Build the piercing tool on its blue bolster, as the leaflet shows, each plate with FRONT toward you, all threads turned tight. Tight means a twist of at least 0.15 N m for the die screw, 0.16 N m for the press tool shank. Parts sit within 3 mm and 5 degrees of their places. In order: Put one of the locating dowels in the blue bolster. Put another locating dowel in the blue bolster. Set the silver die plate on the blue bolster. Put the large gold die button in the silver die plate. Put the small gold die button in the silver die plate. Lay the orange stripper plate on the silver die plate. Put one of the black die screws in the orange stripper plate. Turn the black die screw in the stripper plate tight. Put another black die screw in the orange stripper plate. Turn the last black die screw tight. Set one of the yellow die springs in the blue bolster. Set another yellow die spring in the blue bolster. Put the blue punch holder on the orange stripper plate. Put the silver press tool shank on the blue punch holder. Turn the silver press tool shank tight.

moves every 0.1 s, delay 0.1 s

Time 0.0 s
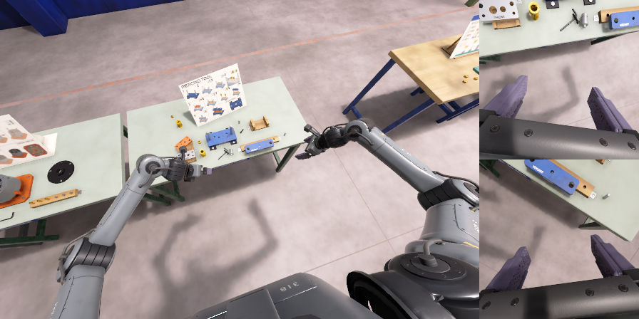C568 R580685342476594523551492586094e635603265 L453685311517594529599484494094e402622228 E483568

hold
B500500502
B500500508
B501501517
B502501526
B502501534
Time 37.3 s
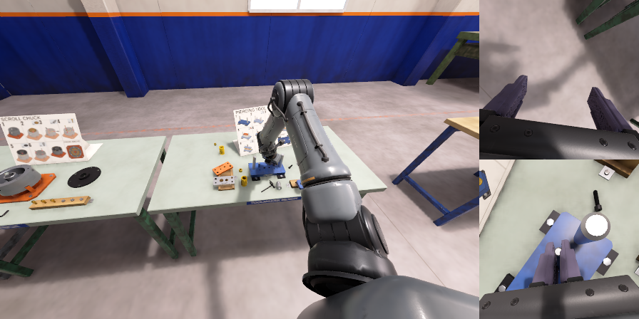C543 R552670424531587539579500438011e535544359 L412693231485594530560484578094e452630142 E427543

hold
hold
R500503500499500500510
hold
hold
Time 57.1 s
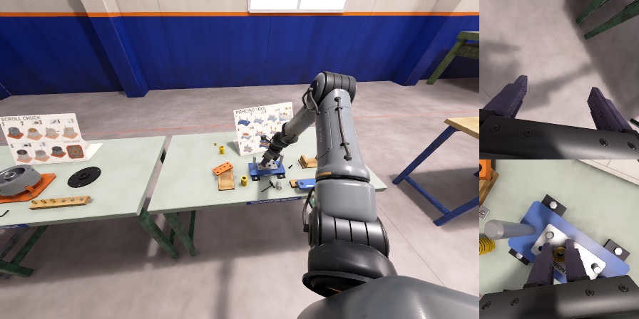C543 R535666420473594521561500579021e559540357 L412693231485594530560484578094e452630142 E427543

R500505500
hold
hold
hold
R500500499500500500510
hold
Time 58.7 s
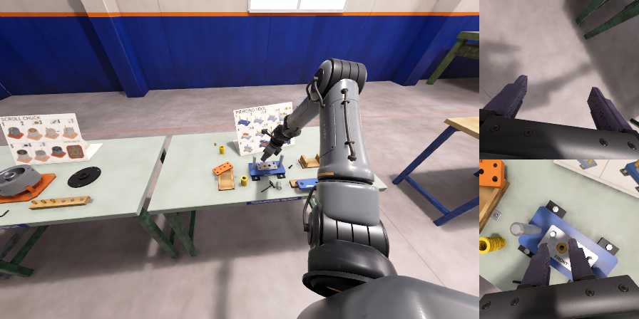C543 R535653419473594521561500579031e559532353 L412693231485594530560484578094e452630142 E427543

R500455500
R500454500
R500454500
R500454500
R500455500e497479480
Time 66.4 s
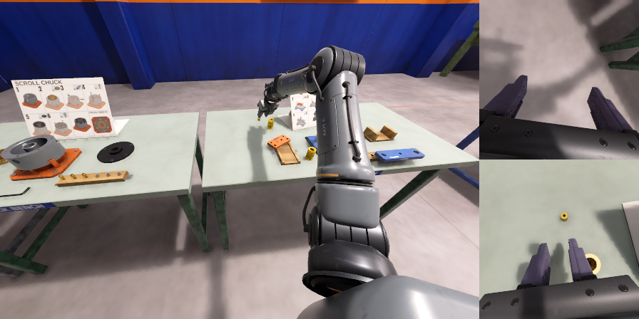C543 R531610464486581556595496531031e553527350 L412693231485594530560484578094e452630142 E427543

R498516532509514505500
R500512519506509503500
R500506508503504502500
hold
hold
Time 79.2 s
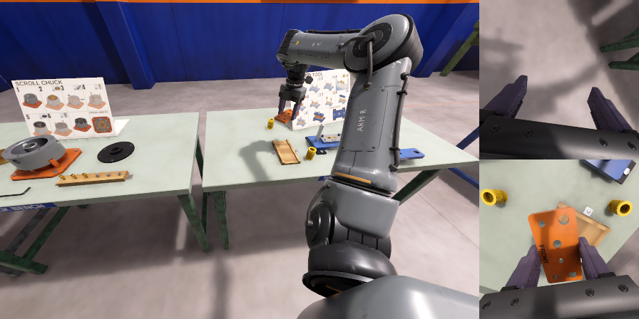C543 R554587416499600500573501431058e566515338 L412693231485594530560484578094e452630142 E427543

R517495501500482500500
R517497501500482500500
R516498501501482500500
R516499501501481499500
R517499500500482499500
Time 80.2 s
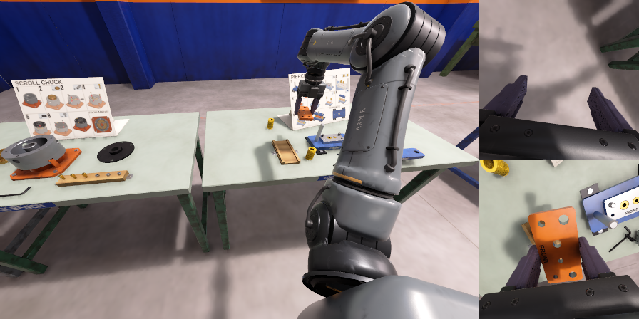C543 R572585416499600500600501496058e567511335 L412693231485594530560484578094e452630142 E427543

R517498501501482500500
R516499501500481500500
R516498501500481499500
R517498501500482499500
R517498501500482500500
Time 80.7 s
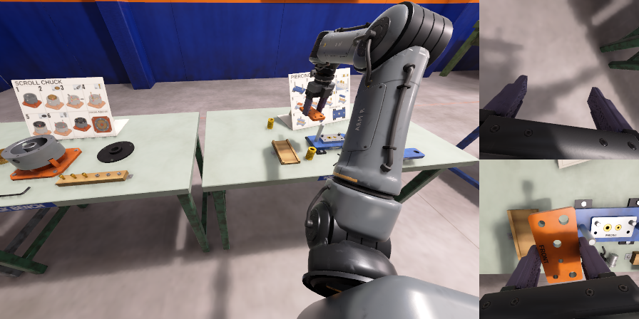C543 R581585417500600500595500532058e567511334 L412693231485594530560484578094e452630142 E427543

R516498501500482500500
R516498501500482500500
R516498501500482500500
R517498501500482500500
R517498501500482500500
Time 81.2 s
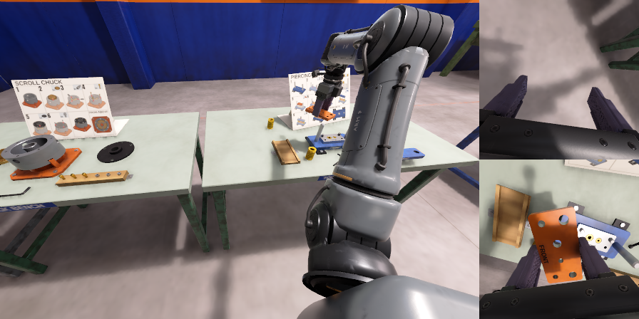C543 R590585417500600500578500563058e568511334 L412693231485594530560484578094e452630142 E427543

R516499500500482500500
R516499501501482500500
R517498501501482500500
R517497501500482500500
R516498501500482500500
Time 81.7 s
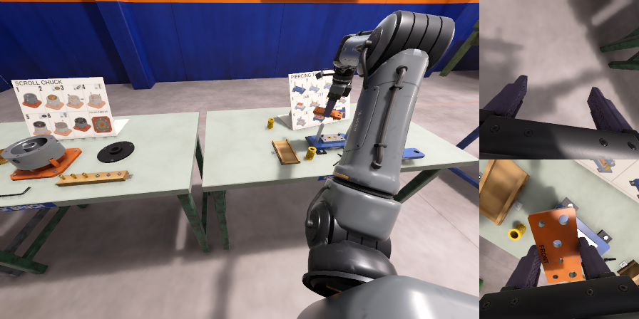C543 R600585418499600500551500586058e570513335 L412693231485594530560484578094e452630142 E427543

R516498501500482499500
R517499500500482499500
R517500501500482500500
R516501501500481500500
R516504501500482500500
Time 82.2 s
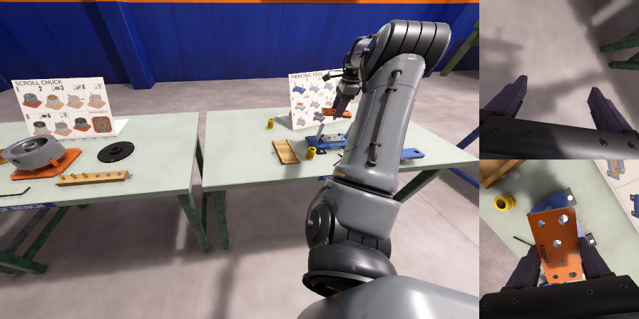C543 R609585418500600500518500598058e573515336 L412693231485594530560484578094e452630142 E427543

R516514501500483500500
R515525501500484500500
R509537500500490500500
R503546500500496500500
R500543500
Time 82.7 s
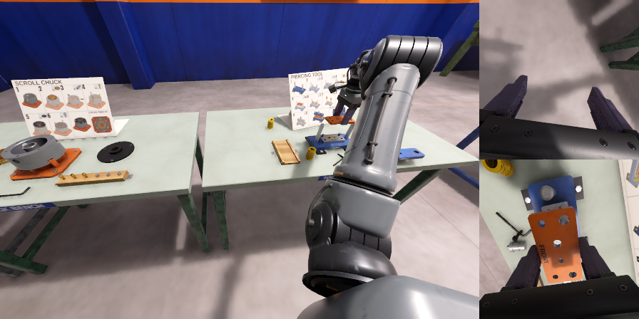C543 R616600418500600500487500599058e578522341 L412693231485594530560484578094e452630142 E427543

R500532500
R501518501
R500506501
hold
hold
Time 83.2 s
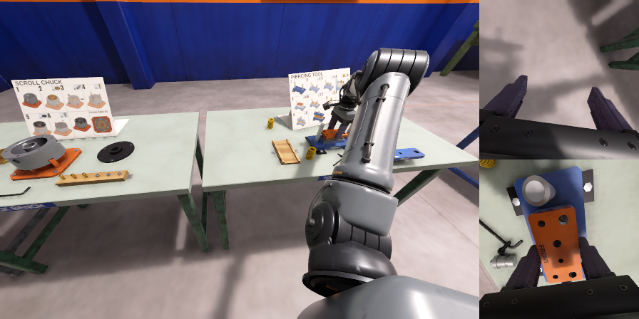C543 R616613418500600499487501599058e578525343 L412693231485594530560484578094e452630142 E427543

hold
hold
R501501500
R502504500
R502505500
R501503501
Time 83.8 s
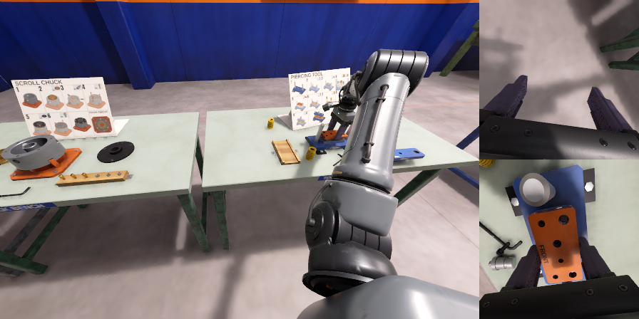C543 R617614418500600500487500599058e579526343 L412693231485594530560484578094e452630142 E427543

R500502501
hold
hold
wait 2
R500500500
R500503500
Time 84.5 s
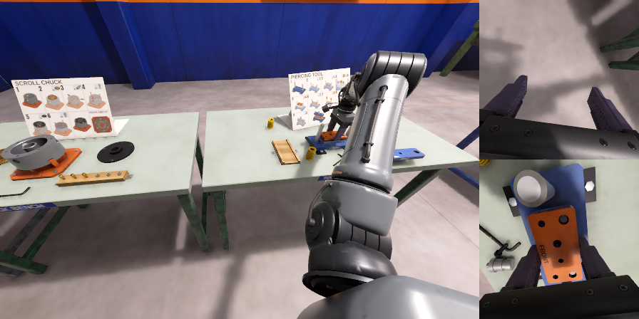C543 R617615418500600499487501599058e579527343 L412693231485594530560484578094e452630142 E427543

R501505500
R501504501
R500502501
R500502500
hold
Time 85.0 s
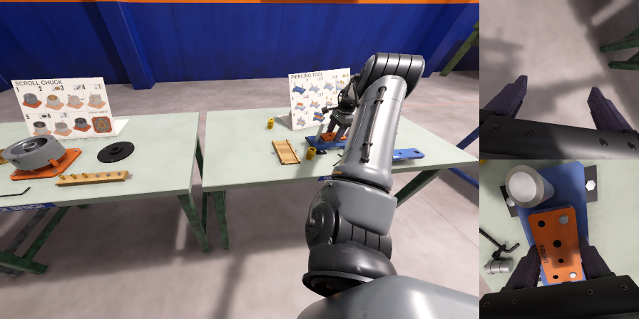C543 R617617418500600499487501599058e579527344 L412693231485594530560484578094e452630142 E427543

hold
R500504500501499500510
R500503500501499500509
hold
R500503499500500500500
hold
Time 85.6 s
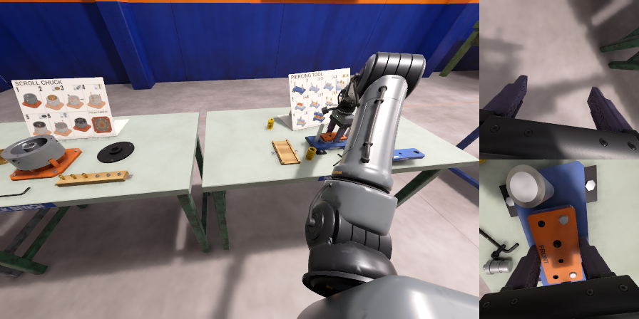C543 R617617418500600500487500599065e579527344 L412693231485594530560484578094e452630142 E427543

hold
R500493500
R500481499500502500500
R501478494501506501500
R502486488503511503500
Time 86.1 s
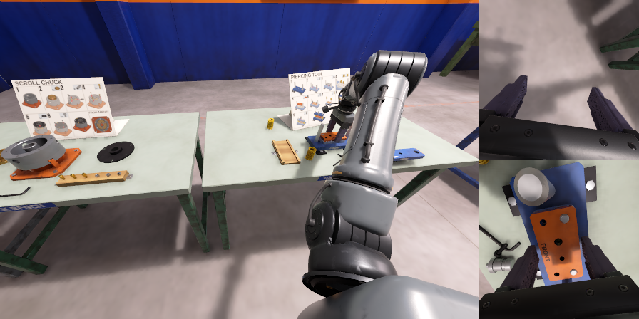C543 R617614418500600500488500599067e579526343 L412693231485594530560484578094e452630142 E427543

R502496484504515504500e515486479
R502499483503516504500
R502500484503516505500
R502500485503516505500
R502500484503516505463
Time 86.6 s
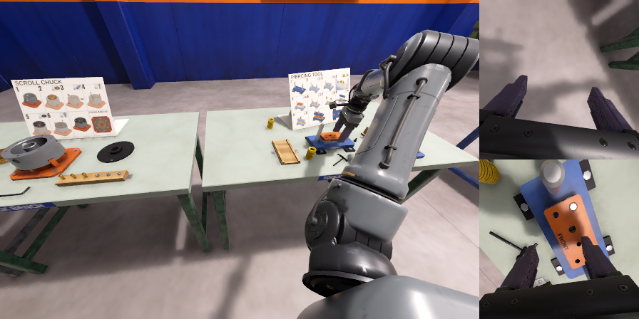C543 R618610410494600507515494599067e585518332 L412693231485594530560484578094e452630142 E427543

R502499483503515505500
R503500484502515505500e506491483
R503501485502516505500e490489495
R502501485502516506500e484490501
R502501484502515507500e489493501
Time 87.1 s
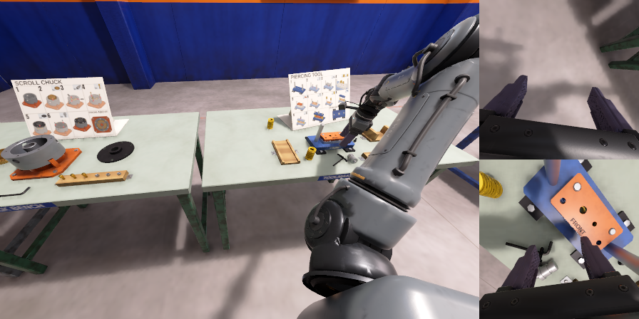C543 R620611401488598515545492589057e588513323 L412693231485594530560484578094e452630142 E427543

R502503484502515507500e495496499
R502505484502516507500e498498499
R502506485501515507500e500499499
R502506486501514507500e501500499
R502505490501511505500e501501500
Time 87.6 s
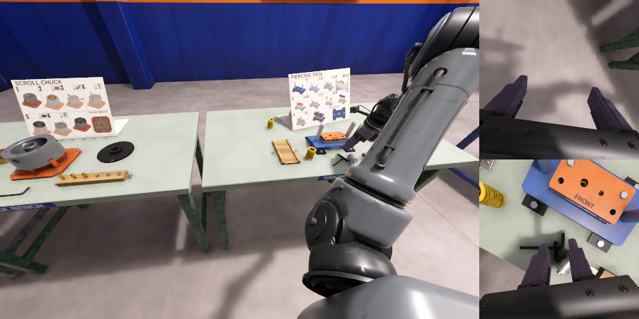C543 R621613392481596522570497572030e585511323 L412693231485594530560484578094e452630142 E427543

R501503495501506503500e499501502
Re499501503
hold
R500500500
hold
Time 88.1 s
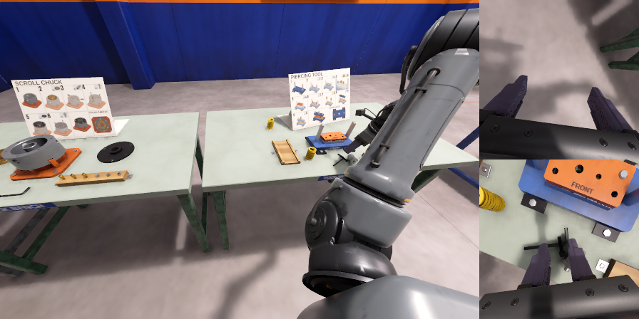C543 R621614390479594526577500564030e585511323 L412693231485594530560484578094e452630142 E427543

hold
R497515504e497508514
R494528507e497515523
R493528507
R496519505
R498510503
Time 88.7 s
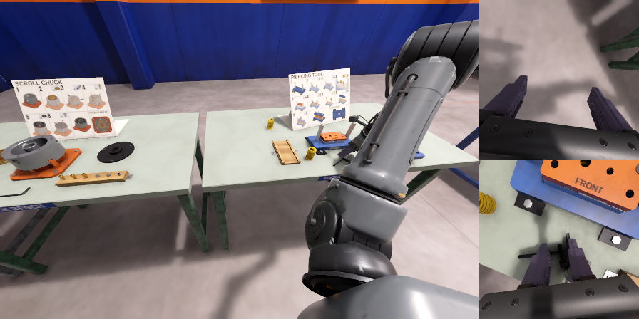C543 R619623392479594526577500564030e584516330 L412693231485594530560484578094e452630142 E427543

R500503501
hold
R500500500500500500470
hold
hold
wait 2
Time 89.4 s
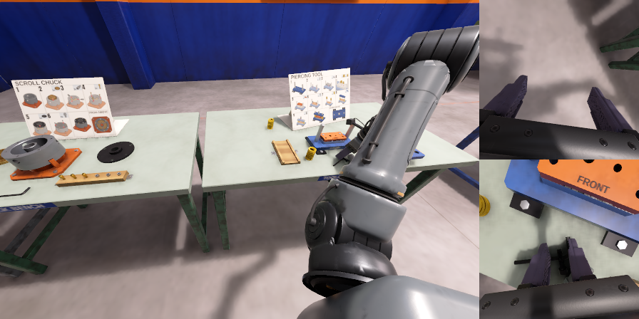C543 R619626392479594526577500564029e584517331 L412693231485594530560484578094e452630142 E427543

hold
hold
hold
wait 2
R493491497498501499500
R483483493496501497500
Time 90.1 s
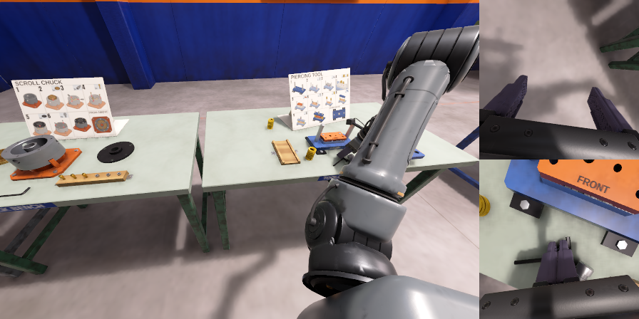C543 R619626392479594526577500564005e584517331 L412693231485594530560484578094e452630142 E427543

R469489489494501495500e456483506
R458500486491501494500e439491518
R454504483490501493500e428500522
R455505483490501493500e428507519
R466509486492501495500e445511514
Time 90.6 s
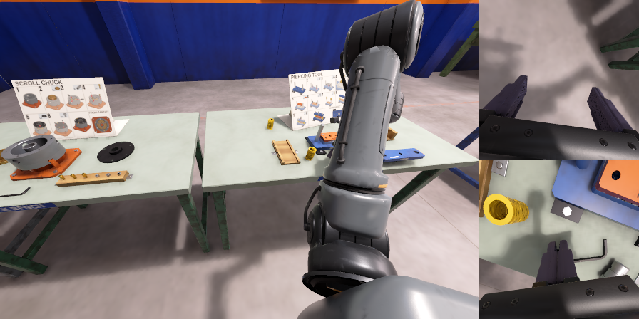C543 R599622385491599512579500562005e549512338 L412693231485594530560484578094e452630142 E427543

R479512491495501497500e469509509
R489509495
R496503499499500499500
hold
hold
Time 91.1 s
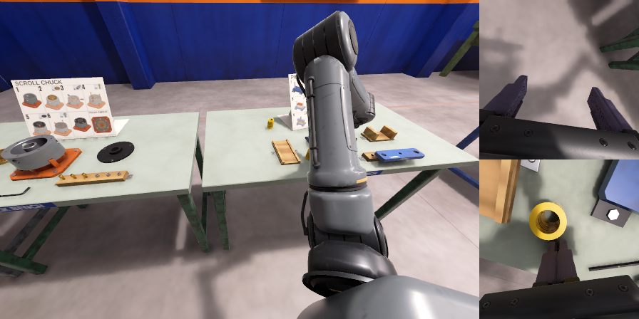C543 R590627381495600506579500561005e540515341 L412693231485594530560484578094e452630142 E427543

hold
hold
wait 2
R500502500
R500504500
R500505499
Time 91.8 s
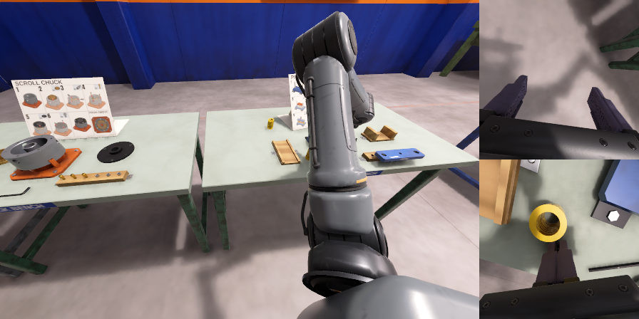C543 R590627381496600506579500561005e540515341 L412693231485594530560484578094e452630142 E427543

R500504499
R500503500
hold
hold
R500501500500500500515
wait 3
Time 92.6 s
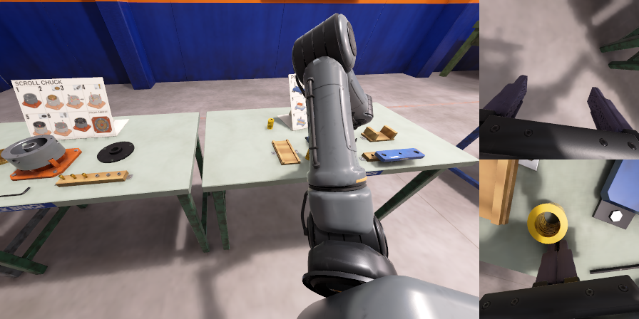C543 R590628381495600505579500561005e541515341 L412693231485594530560484578094e452630142 E427543

hold
hold
R501494500500502500500
R501483500500504500500e496494493
R500480500500508501515e492497496
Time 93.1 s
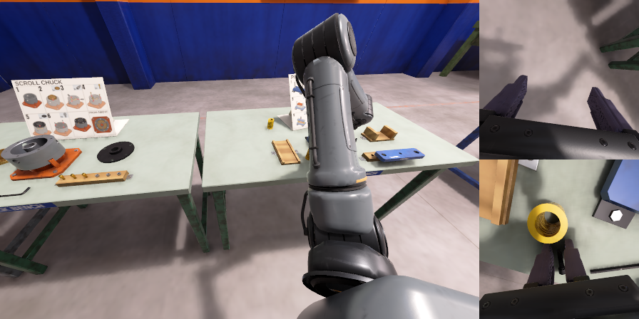C543 R590626381496600505580500559020e540514340 L412693231485594530560484578094e452630142 E427543

R500487499500514502500e491504503
R501494498500517502500e491509507
R501497498500518503500e492511509
R502497498500518503500e493512510
R502498499499518502500e494511509
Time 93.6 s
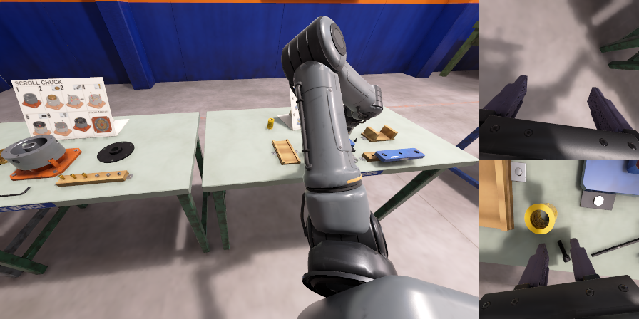C543 R590621380494600507593503537035e536517342 L412693231485594530560484578094e452630142 E427543

R501499498499518502500e496509507
R501499498500518502500e497508506
R501499499500518502500
R501499499500517503500
R501499498500517503500e504497498
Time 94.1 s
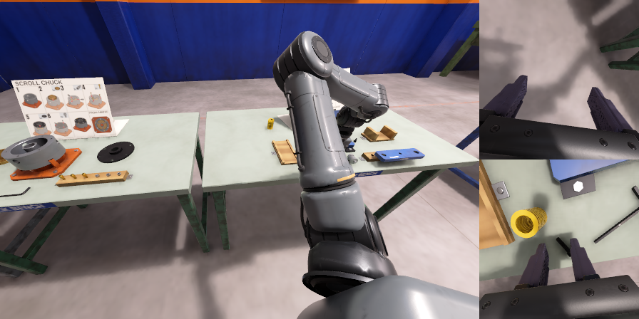C543 R591620380493599508600507503035e533521345 L412693231485594530560484578094e452630142 E427543

R502499498499518502500e498504503
R501499498499518502500e497507504
R501499499500518502500
R502499498500518503500
R501499498499518503500
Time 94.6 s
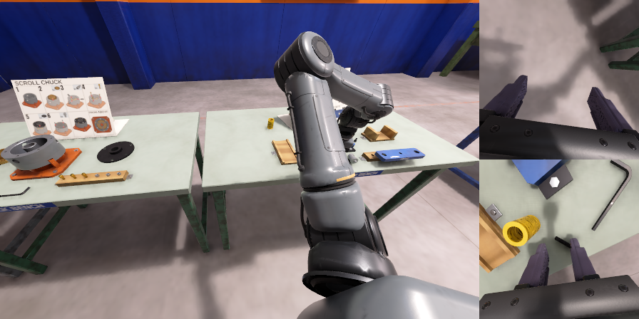C543 R592619379491599511593512466035e535520345 L412692231485594530560484578094e452630142 E427543

R501499498499518502500
R501499499499517503500e502497499
R501499499499517503500e501502503
R501499499499518503500e498506505
R502499498499518503500
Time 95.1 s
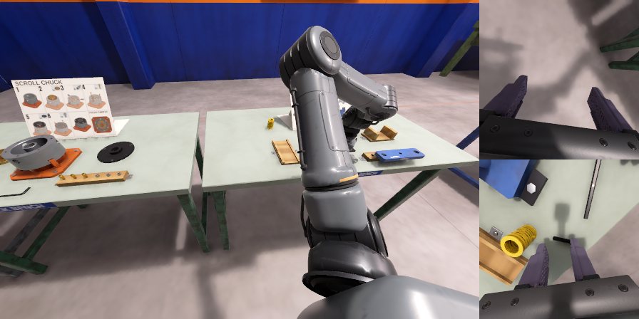C543 R592619378490599512578516439035e536520345 L412693231485594530560484578094e452630142 E427543

R501499498500518503500
R501499498500518503500e502497498
R501499498499517503500
R501499499498517503500
R501499499499518504500
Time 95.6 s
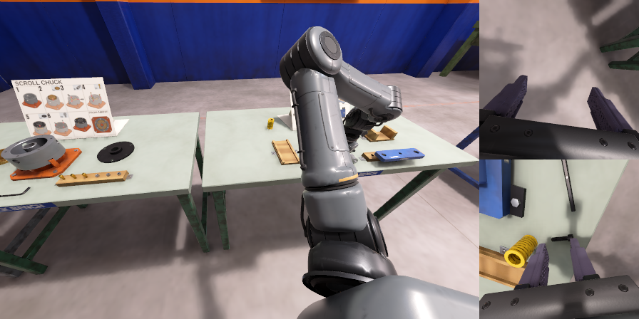C543 R593618377489598515551518416035e536519344 L412693231485594530560484578094e452630142 E427543

R502499499499518504500
R502499498499517503500e502499499
R501498498498517503500e497506505
R501499498498517504500
R501499499499517504500e503500500
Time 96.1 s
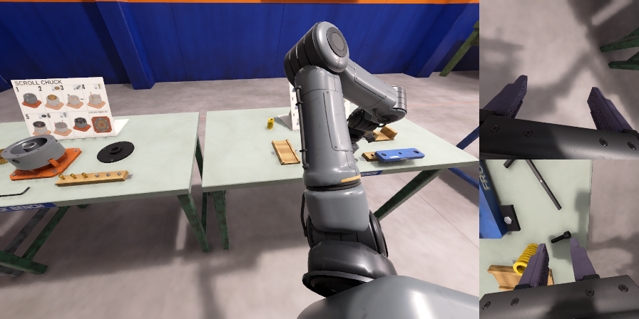C543 R594617376487598516515518403035e538519344 L412693231485594530560484578094e452630142 E427543

R501499498499518504500
R501499498498518504500
R501499498498517504500
R501499499498517504500
R501499499498517504500e504497498
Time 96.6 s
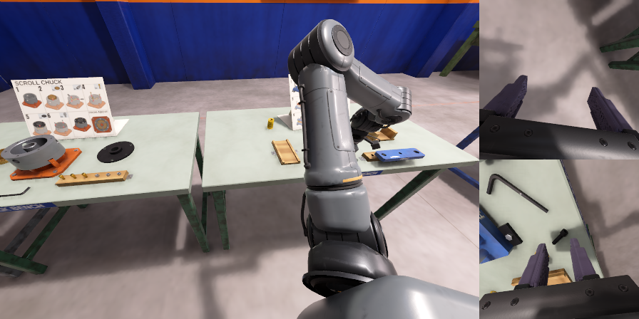C543 R595617375486597518484515403035e540517343 L412693231485594530560484578094e452630142 E427543

R501499498498517504500
R501499498498518504500
R501499499499518504500e502501501
R502499499499517504500e498507506
R501499498498517504500
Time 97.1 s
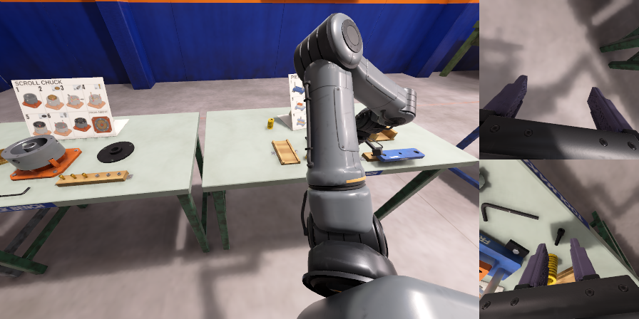C543 R595616374484597520448509415035e542517343 L412693231485594530560484578094e452630142 E427543

R501499498498518505500e502499499
R501499498498517505500
R501499499498516504500
R501499499499513503500
hold
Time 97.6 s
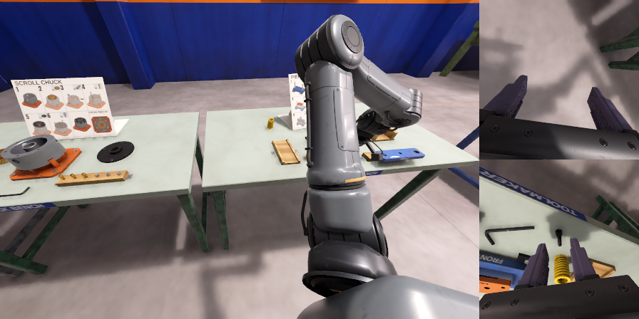C543 R596616373483596522425502434035e543515342 L412692231485594530560484578094e452630142 E427543

R500500500500502500500
hold
hold
R497515504500501500500
R494528507500502500500
